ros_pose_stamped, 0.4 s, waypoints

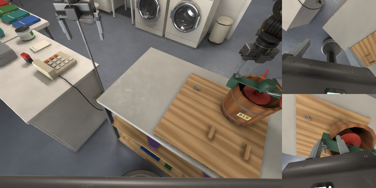R 576 -453 246, 0 1 -100, -5 -100 -1, 44. L 593 210 396, 0 0 -100, 0 -100 0, 110. Camera 121 0 688, 58 1 -81, 1 -100 0
right_pose: {position: {x: 0.5765, y: -0.4531, z: 0.2462}, orientation: {x: -1.000, y: 0.024, z: 0.000, w: 0.003}}
right_gripper: {position: 0.0443}
left_pose: {position: {x: 0.5928, y: 0.2103, z: 0.3965}, orientation: {x: -1.000, y: 0.000, z: 0.000, w: 0.000}}
left_gripper: {position: 0.1100}

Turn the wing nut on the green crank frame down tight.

right_pose: {position: {x: 0.5506, y: -0.4720, z: 0.2489}, orientation: {x: -0.999, y: -0.032, z: 0.000, w: 0.001}}
right_gripper: {position: 0.0438}
left_pose: {position: {x: 0.5941, y: 0.2116, z: 0.3954}, orientation: {x: -1.000, y: 0.000, z: 0.001, w: 0.000}}
